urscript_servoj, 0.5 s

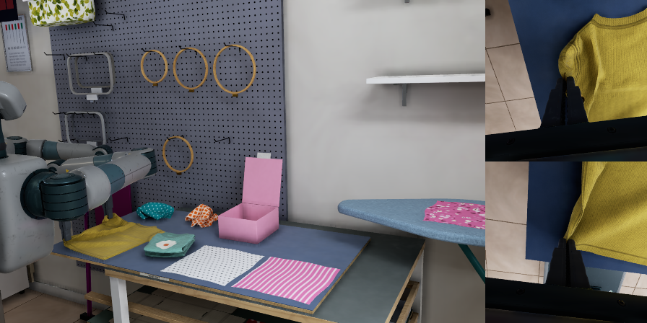R joints 91 -8 -95 101 -90 85 -70, 415 181 54, 0 -1 -100, -2 -100 1, 2. L joints 95 34 -99 97 93 -84 61, 632 174 74, 0 1 -100, -3 -100 -1, 5. Torso joints 526. Base. Camera -768 -1228 657, 86 47 -20, 47 -88 -4
servoj([1.5859, -0.1439, -1.6545, 1.7631, -1.5762, 1.4916, -1.2151]) # right
rq_move(250) # right
servoj([1.6667, 0.5935, -1.7279, 1.6919, 1.6272, -1.4619, 1.0642]) # left
rq_move(246) # left
set_torso([0.526])
set_base([0.000, 0.000, 0.0000])

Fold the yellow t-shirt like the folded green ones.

servoj([1.5879, -0.1040, -1.6551, 1.8276, -1.5845, 1.4862, -1.1813]) # right
rq_move(255) # right
servoj([1.6688, 0.5388, -1.7095, 1.6804, 1.6395, -1.4680, 1.1135]) # left
rq_move(255) # left
set_base([0.000, 0.000, 0.0001])
